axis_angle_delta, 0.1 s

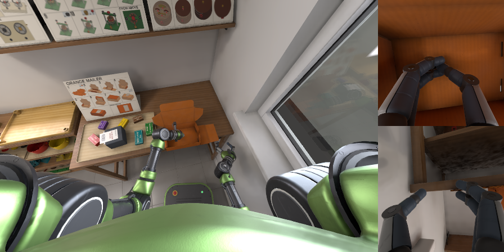R 423 -256 825, 87 2 -50, -3 100 0, 56, tips 0 -37 145, 12 36 146, -12 36 147. L 495 62 838, 39 -4 -92, 0 -100 5, 0, tips 0 0 142, 12 -2 144, -12 0 140. Base. Head -2 60. Camera 95 -1 1665, 50 -2 -86, -3 -100 0

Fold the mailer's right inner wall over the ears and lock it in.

right position: 1.5 0.1 -3.2; rotation: 0.49 0.86 0.15 0.1; gripper: 5.6; thumb: 0.0 0.0 0.0; index: 0.0 0.0 0.0; middle: 0.0 0.0 0.0
left position: -0.4 -0.1 -1.3; rotation: 0.39 0.92 -0.10 0.7; thumb: 0.0 -1.9 -1.2; index: 0.0 1.6 -1.0; middle: 0.0 1.2 -0.4
base: 0.0 0.0 0.0
head: -0.2 -0.2
